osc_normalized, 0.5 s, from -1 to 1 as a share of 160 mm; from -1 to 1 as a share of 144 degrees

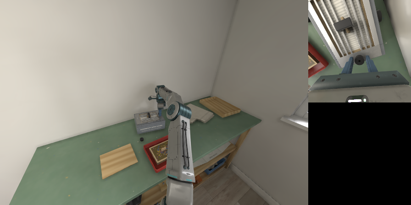R 668 -305 974, 0 0 -100, 89 -45 0, 38. Base. Camera 3 107 1532, 76 -41 -50, -47 -88 0

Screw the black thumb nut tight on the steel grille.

[-0.002, -0.001, 0.003, 0.000, -0.001, 0.445, 0.31, 0.000, 0.000, 0.000]
